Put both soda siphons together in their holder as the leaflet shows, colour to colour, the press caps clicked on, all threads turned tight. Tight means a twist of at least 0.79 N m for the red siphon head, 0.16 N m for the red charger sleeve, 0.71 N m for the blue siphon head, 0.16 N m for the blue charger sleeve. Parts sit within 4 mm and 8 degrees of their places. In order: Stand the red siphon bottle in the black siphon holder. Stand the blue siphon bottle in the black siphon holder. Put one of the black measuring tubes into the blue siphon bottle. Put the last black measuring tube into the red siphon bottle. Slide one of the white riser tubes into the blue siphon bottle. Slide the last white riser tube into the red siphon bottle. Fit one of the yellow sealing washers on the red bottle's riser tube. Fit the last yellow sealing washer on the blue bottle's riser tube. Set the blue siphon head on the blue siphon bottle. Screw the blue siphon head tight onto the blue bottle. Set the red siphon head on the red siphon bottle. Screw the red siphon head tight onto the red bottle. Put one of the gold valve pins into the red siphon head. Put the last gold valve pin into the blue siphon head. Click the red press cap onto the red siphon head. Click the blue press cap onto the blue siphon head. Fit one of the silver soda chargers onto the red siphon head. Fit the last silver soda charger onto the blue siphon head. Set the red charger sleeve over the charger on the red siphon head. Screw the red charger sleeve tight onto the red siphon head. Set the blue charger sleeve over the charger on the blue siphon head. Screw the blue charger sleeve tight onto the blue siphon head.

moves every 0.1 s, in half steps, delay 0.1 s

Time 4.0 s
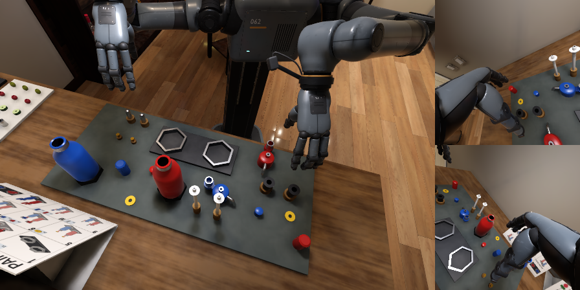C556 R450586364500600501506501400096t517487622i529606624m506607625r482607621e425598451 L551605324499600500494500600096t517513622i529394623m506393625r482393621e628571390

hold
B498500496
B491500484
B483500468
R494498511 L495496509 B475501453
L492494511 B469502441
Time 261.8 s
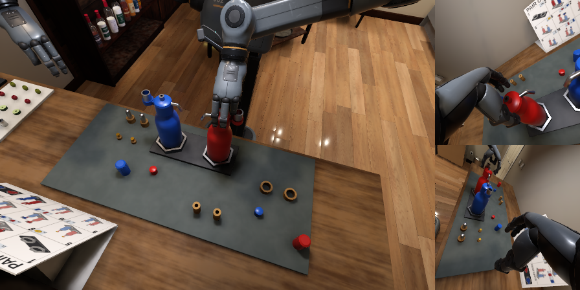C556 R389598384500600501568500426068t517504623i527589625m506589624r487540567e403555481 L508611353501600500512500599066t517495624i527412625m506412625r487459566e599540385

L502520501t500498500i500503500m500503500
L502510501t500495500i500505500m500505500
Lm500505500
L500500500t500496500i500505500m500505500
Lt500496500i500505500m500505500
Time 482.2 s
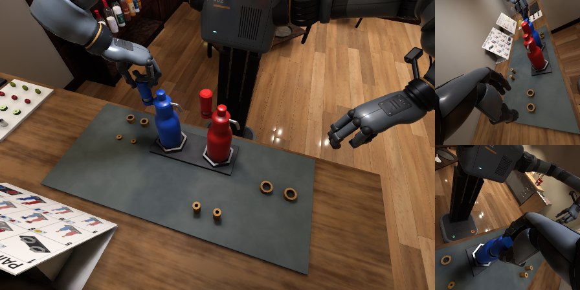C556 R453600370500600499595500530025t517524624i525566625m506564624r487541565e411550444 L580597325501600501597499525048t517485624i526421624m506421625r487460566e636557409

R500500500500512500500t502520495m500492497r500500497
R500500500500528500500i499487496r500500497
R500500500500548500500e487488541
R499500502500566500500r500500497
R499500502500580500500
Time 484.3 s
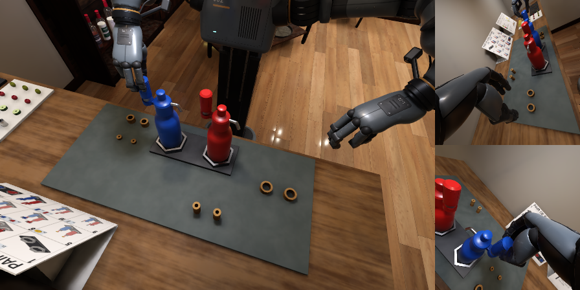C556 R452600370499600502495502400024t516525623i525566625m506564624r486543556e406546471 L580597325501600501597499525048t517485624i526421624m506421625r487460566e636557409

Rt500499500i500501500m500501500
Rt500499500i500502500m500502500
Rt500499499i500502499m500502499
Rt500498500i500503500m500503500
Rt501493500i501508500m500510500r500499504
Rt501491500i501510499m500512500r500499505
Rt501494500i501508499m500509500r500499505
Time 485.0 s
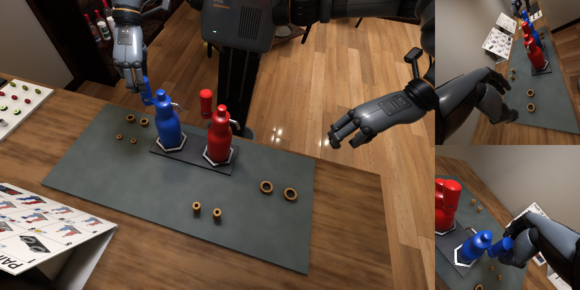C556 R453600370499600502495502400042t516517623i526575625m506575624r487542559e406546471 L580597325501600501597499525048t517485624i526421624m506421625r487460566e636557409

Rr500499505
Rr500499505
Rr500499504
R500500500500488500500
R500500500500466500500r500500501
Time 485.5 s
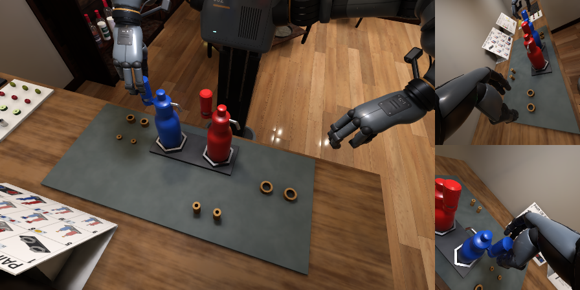C556 R453600370499600502497502400048t517514623i526579624m506579624r487540566e406546471 L580597325501600501597499525048t517485624i526421624m506421625r487460566e636557409

R499500502500444500500r500500501
R497498501500426500500
R498500499500414500500
R501500498500410500500
R501498498501410498500
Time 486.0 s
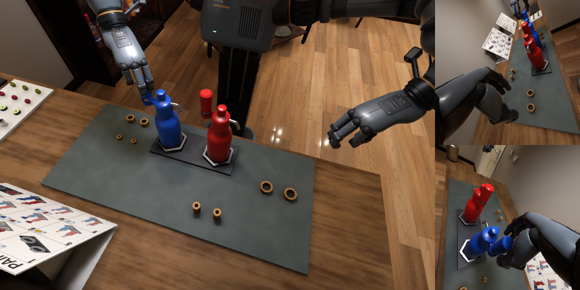C556 R452600370498600500563502422048t517514623i527579624m506579624r487540567e405547470 L580597325501600501597499525048t517485624i526421624m506421625r487460566e636557409

R501498498501404498500
R503500499500398500500
R502500501500396500500
R502500501503398499500
R502500501503406499500e528510415
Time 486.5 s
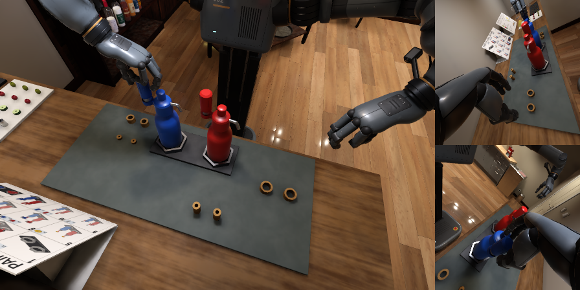C556 R452600370499600498600501495048t517514623i527579624m506579624r487540567e407550456 L580597325501600501597499525048t517485624i526421624m506421625r487460566e636557409

R500502500502418501500
R500500500501434503500
R501500503501450503500
R499500502502472501500
hold
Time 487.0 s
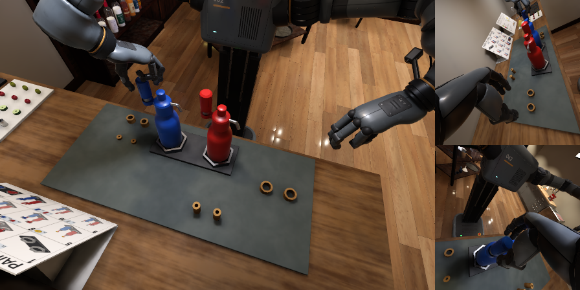C556 R453600369501600499584500555048t517514623i527579624m506579624r487540567e413552439 L580597325501600501597499525048t517485624i526421624m506421625r487460566e636557409

hold
hold
Rt500503500i500497500m500497500
Rt500505500i500495500m500495500
Rt500505500
Rt500504500i500496500m500495500
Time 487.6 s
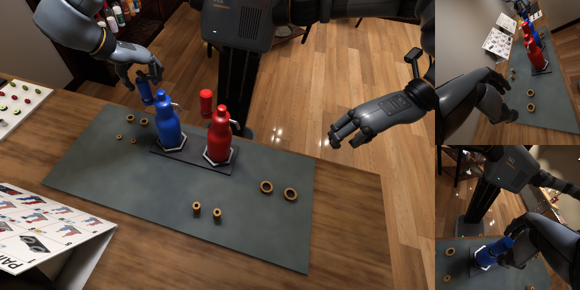C556 R453600369501600499583500556044t517516623i526577624m506576624r487540567e414553437 L580597325501600501597499525048t517485624i526421624m506421625r487460566e636557409

Rt500504500i500496500m500495500
Ri500496500m500495500
Rt500504500i500496500m500495500
Rt500504500i500496500m500495500
Rt500504500i500496500m500495500
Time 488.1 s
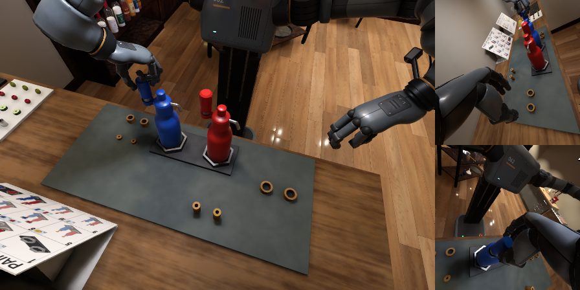C556 R453600369501600499583500556031t517522623i526571624m506569624r487540567e414553437 L580597325501600501597499525048t517485624i526421624m506421625r487460566e636557409

Rt500499500i500496500m500495500
Rt500501500i500501500m500499500
Rt501511498i500496499m500496498r500500499
Rt502522495i499492498m500493497r500500497
Rt502523493i499490497m500491496
R501500503500502500500t502521494i499490497r500500497
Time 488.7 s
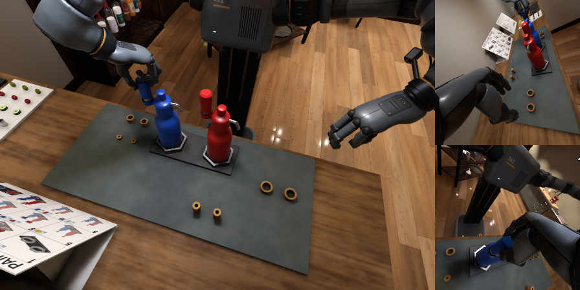C556 R453600369501600499583500556024t516526623i525568624m506565624r487540565e414553437 L580597325501600501597499525048t517485624i526421624m506421625r487460566e636557409

R501500503500518500500t503522494i499487497m500489496r500500497e495490513
R501500503500538500500r500500497
R499500502500560500500t503523493r500500497
R499500502500576500500
R499500502500588500500t504526491i499487496m500489495r500501497e474486577
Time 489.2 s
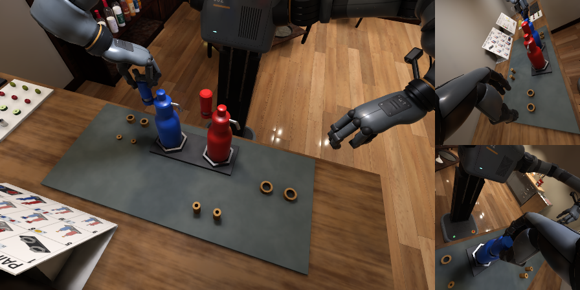C556 R453600369500600500597500525023t516525623i525567625m506564624r487540560e411551443 L580597325501600501597499525048t517485624i526421624m506421625r487460566e636557409

R499500502500596500500
R501500503500598500500r500501498
R501500503498598499500r500501498
R500500500497594501500e494490570
R500500500497586501500
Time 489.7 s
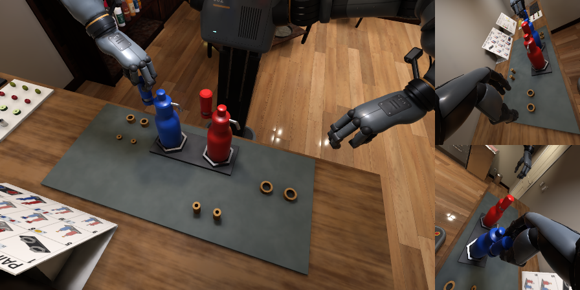C556 R452600369499600501575502433023t514526623i525567624m506564624r487542557e405548468 L580597325501600501597499525048t517485624i526421624m506421625r487460566e636557408

R502500501498572499500t507526492r500501500
R502500501498556499500
R499500497500538500500t510526492m500487495
R499500497500524500500
R499500497500512500500
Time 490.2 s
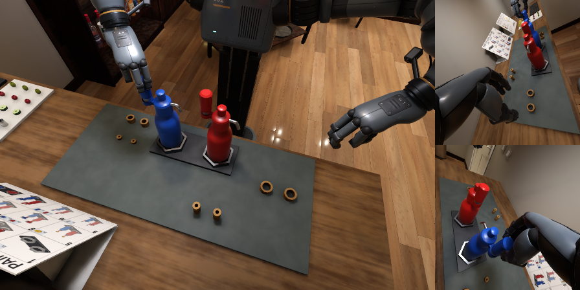C556 R453600370499600501539501408023t512525623i525566624m506565624r486543557e405548473 L580597325501600501597499525048t517485624i526421624m506421625r487460566e636557409

R500500500t511527492i499489497
hold
hold
R498500499500512500500
R498500499500522500500
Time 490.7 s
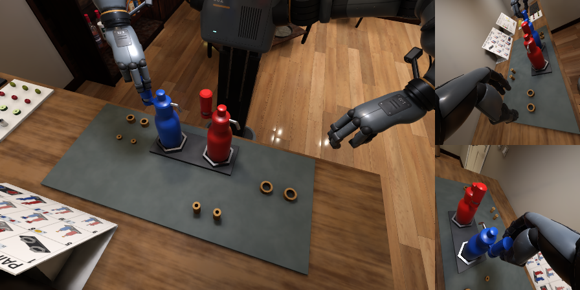C556 R453600370499600501536501407024t515525623i525566624m506565624r486543557e405548473 L580597325501600501597499525048t517485624i526421624m506421625r487460566e636557409

R500500500500524500500
R498500499500520500500
R498500499t511527491
hold
hold
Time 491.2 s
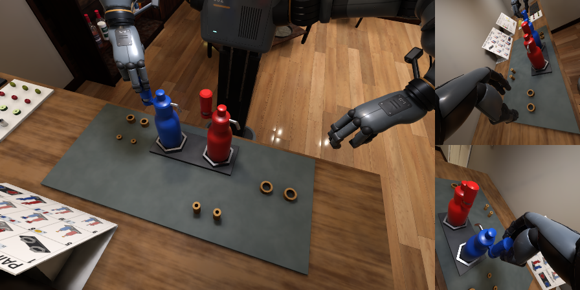C556 R453600370499600501523501403024t514525623i525565624m506565625r486543557e405548473 L580597325501600501597499525048t517485624i526421624m506421625r487460566e636557409

hold
hold
R497500501
hold
hold
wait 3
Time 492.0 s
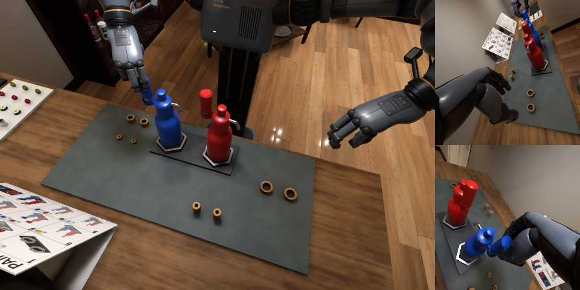C556 R452600370499600501522501402023t519525623i525567625m506563624r486543557e405548473 L580597325501600501597499525048t517485624i526421624m506421625r487460566e636557409

Rt505520494i499490497m500492497
Rt502507499i500496499m500497499
Rt500499500i500501500m500501500
Rt500499500i500501500m500501500
Rt500499500i500502500m500502500
Rt501498500i500502500m500502500
Rt500495500i501505500m500508500r500499501
Rt500490500i501510500m500515500r500499505
R500500500t499492500i501507500r500497507
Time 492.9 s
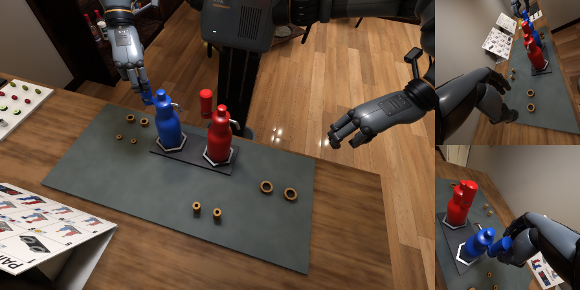C556 R452600370499600501522501402034t518520624i526572625m506569624r486542557e405548473 L580597325501600501597499525048t517485624i526421624m506421625r487460566e636557409

Rt499496500m500507500r500498507
Rt499500500m500501500r500499505
Rr500500503
R500498500
R500490500r500500501
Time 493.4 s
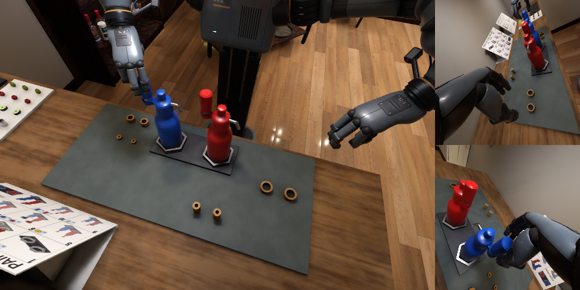C556 R452600370499600501521501402048t517514624i526578625m506579624r487540566e405548473 L580597325501600501597499525048t517485624i526421624m506421625r487460566e636557409

R500478500
R500468500
R500466500
R500470500
R500474500
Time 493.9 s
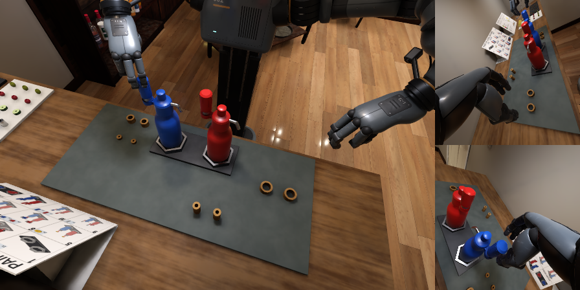C556 R452594370499600501521501402047t517515624i526578625m506579624r487540567e405547474 L580597325501600501597499525048t517485624i526421624m506421625r487460566e636557409

R502484501
hold
hold
hold
R452504508500482500500
R407508515500464500500
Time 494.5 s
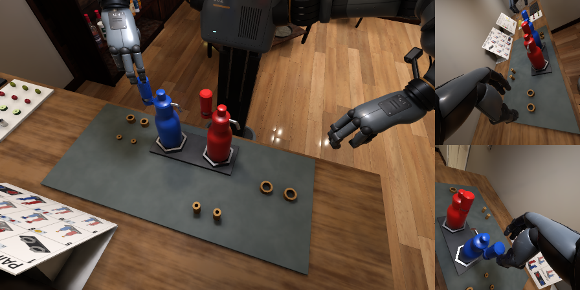C556 R452591370499600501523501403047t517515624i526578625m506579624r487540567e405548475 L580597325501600501597499525048t517485624i526421624m506421625r487460566e636557409

R389508519500458500500
R396510519500460500500
R409510516501464498500
R421508511500466500500
R433510509500470500500e500496491
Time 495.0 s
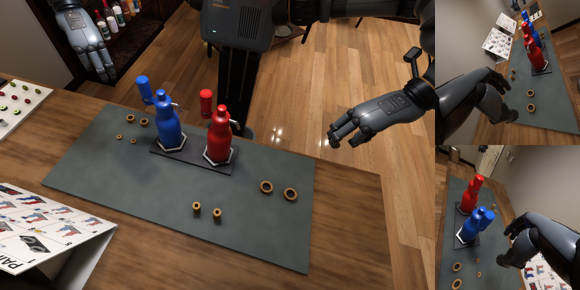C556 R427593374500600501553500415047t517515624i526578625m506579624r487540567e404551481 L580597325501600501597499525048t517485624i526421624m506421625r487460566e636557409

R442514510502476501500
R454516509
R467522507502496501500
R482514504
hold
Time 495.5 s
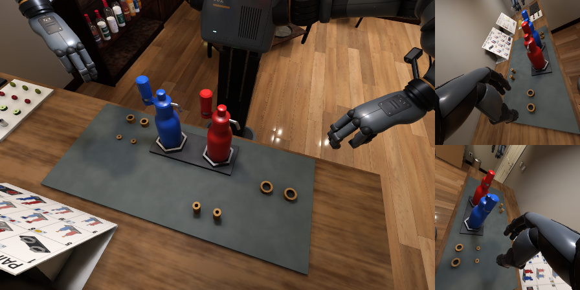C556 R412598377500600501568500426047t517515624i526578625m506579624r487540567e404552480 L580597325501600501597499525048t517485624i526421624m506421625r487460566e636557409

hold
hold
hold
hold
hold
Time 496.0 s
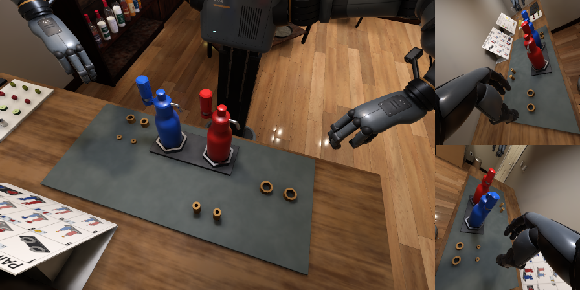C556 R412598377500600501568501426047t517515624i526578625m506579624r487540567e404552480 L580597325501600501597499525048t517485624i526421624m506421625r487460566e636557409

hold
hold
hold
hold
hold
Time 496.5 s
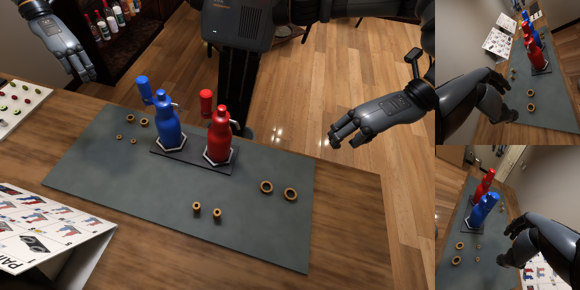C556 R412598377500600501568501426047t517515624i526578625m506579624r487540567e404552480 L580597325501600501597499525048t517485624i526421624m506421625r487460566e636557409

hold
hold
hold
hold
hold
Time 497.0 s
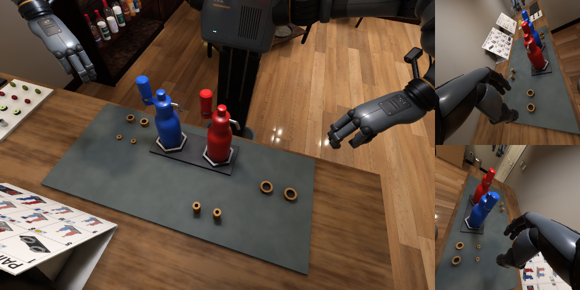C556 R412598377500600501568501426047t517515624i526578625m506579624r487540567e404552480 L580597325501600501597499525048t517485624i526421624m506421625r487460566e636557409

done
